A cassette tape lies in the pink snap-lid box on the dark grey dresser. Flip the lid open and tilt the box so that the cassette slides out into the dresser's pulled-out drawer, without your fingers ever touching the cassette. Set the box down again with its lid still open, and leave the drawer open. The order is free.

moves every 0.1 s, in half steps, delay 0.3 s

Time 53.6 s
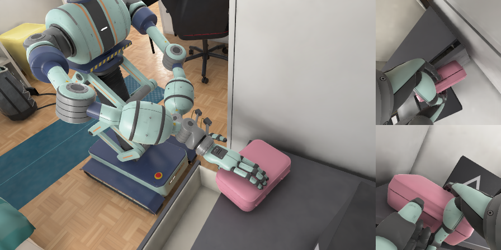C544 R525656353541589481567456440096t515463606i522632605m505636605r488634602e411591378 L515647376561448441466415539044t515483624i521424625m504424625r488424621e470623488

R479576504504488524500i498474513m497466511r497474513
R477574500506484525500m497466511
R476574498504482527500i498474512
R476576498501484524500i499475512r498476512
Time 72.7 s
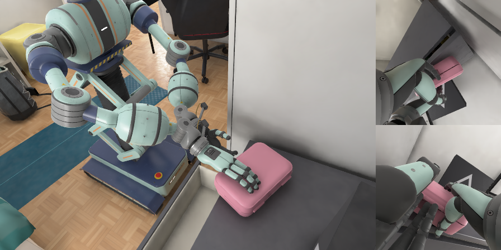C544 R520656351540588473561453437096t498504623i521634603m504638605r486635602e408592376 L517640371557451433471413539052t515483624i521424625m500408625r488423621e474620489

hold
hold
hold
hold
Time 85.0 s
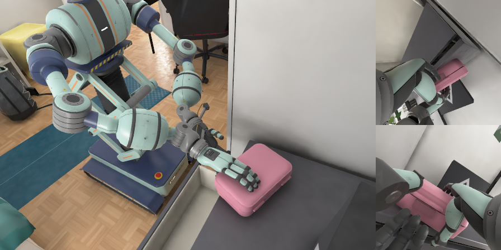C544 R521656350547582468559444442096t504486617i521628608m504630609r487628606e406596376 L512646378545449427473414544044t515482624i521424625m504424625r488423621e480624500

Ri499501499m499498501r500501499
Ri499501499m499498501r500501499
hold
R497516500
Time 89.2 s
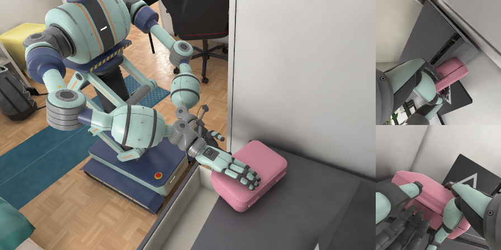C544 R519657354541589481566456439096t515464606i522638601m505641600r489640597e405593375 L513646376547448429471415544044t515482624i521424625m504424625r488423621e477625496

Ri498475514m497473514r498479513
Ri498475514m497471514r498479513 L502504497
Ri498475514m497470514r498478513
Ri499475514m498469514r498477513
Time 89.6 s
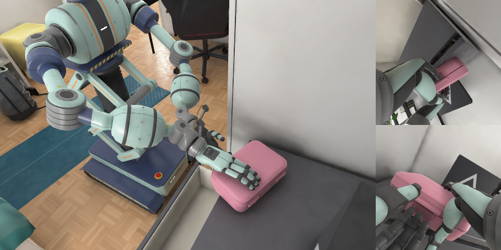C544 R519656353542589480566456440096t515464606i522634603m505638603r488636600e405593375 L513646376547448429471415544044t515482624i521424625m504424625r488423621e477625496

Rt492503504i499475513r499477513
Rt488514511i499476513m498470513
Rt489524514
Rt491521509
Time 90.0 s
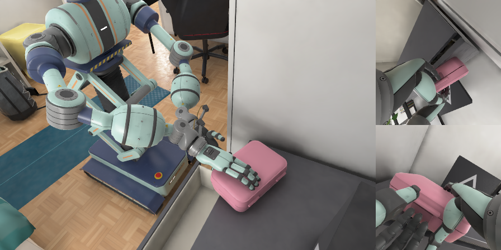C544 R520656353542589480566455440096t515464606i521632606m504635605r487633602e405592375 L513646376547448429471415544044t515482624i521424625m504424625r488423621e477625496

Rt497528508
Rt503542506
Rt500543505
hold
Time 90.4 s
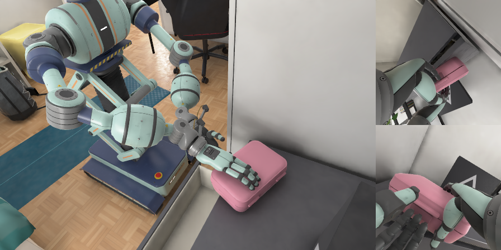C544 R520655353542588480566455440096t501484619i521631607m504634606r488632603e405592375 L513646376547448429471415544044t515482624i521424625m504424625r488423621e477625496

hold
hold
Rt502537505r499476513 L504508495
L507508491
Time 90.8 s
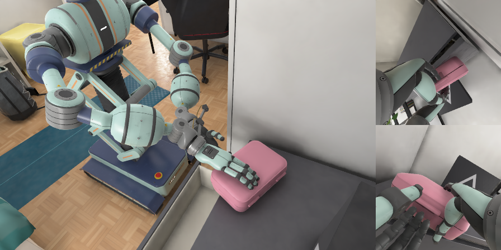C544 R519656354542589480566456440096t500492620i521634605m504638605r487635602e405592375 L513646376547448429471415544044t515482624i521424625m504424625r488423621e477625496

L512508489
L514506486
L511506486
L510506487
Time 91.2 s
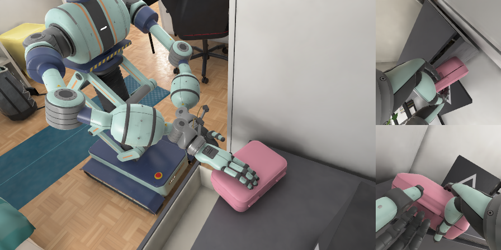C544 R519656354542589481566456439096t499493620i521634605m504639605r487636601e405593375 L514646375547447429471415544044t515482624i521424625m504424625r488423621e476625495

L509508492
hold
L504506495
hold
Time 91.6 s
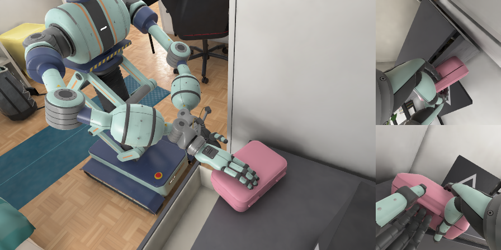C544 R519656354542589481566456439096t499493620i521634605m504639605r487636601e405593374 L515646373547448429471415544044t515482624i521424625m504424625r488423621e474624493

hold
L502498497i500498501
L502492497
L505488497
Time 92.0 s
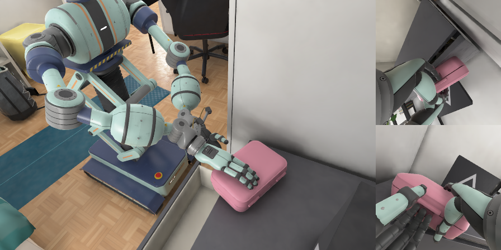C544 R519656354542589481566456439096t499493620i521634605m504639605r487636601e405593374 L516647373547448429471415544043t515482624i521425625m504424625r488423621e474624492

L507490495
L505488494
L505488494m500503500
hold
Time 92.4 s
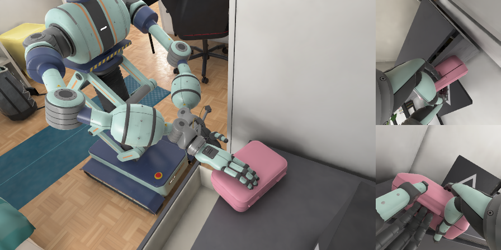C544 R519656354542589480566456439096t499493620i521634605m504639605r487636601e405593375 L516645373547448429472414543045t515483624i521422626m504422625r488423621e475623493

Li500504500m500506500
L505492494
Li500506499m500507499
Lm500508499
R490576497508494519500 L505488494i500507499m500509499
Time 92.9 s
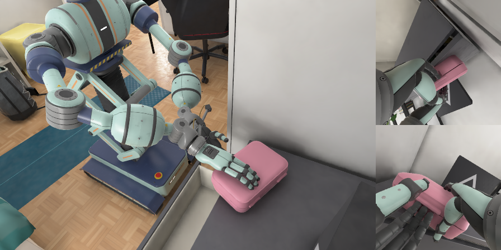C544 R519656354541589480567455440096t500494621i521634605m503638605r487635601e405592375 L516645373547449428472414543048t515483624i521420626m504420626r488423621e476623493

R490576497506494518500 L505484494m500509499
R490578497506494518500 L506480492i500507499m500511498
R489578501508494516500 L505478494i501508499m500513497
R488578503510496513500 L504478495i501510499m500516497
R488580503 L503476492i500512499m500519496
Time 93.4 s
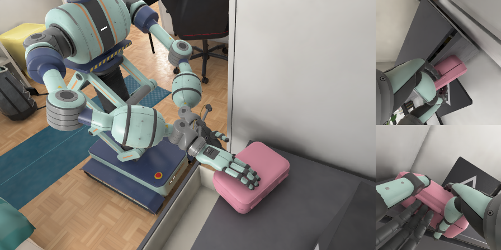C544 R520656353542588477567453442096t500497622i520633605m502637606r486634602e405593375 L516644372547449428472414542049t515483624i521420625m504417626r488423621e476622493

R488580503512498514500 L503478492i500515499m500522496
Li500517499m500524495
Li500518499m500526495
R486578502 Li500519498m500528494
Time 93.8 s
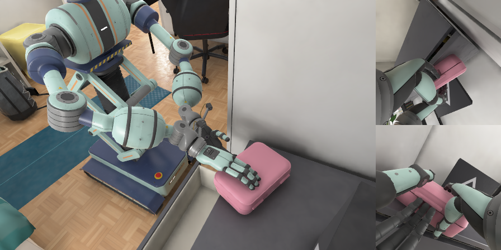C544 R520656353543587476567451443096t501501623i520633605m502637606r485633603e405594375 L516643372548450428473413541053t515483624i521417625m504413626r488423621e477621493

Li500521497m500529493
R488580503 Li500521497m501530492
Li500522497m501531491
Li500522496m501533490
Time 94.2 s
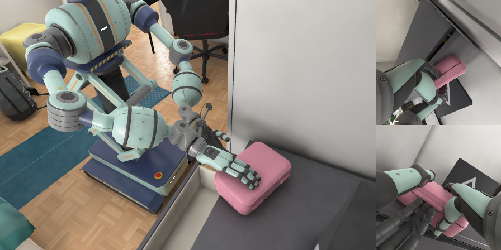C544 R520656353543587476567452443096t501502623i520633605m502637606r485633603e405594375 L516643372548451427473413541051t515483624i521418626m504415627r488423621e477621493

Li500523496m500534489
L504480498i499523495m500534488
L504478498i499523495m500534488
R488584503510496510500 L504474498i500524495m501534488
R489586504508496509500 L504470495m502534487
R489586501508496509500 L505474497i500520495m502526490
R488586503508496509500 L507482495i499523495m500486506
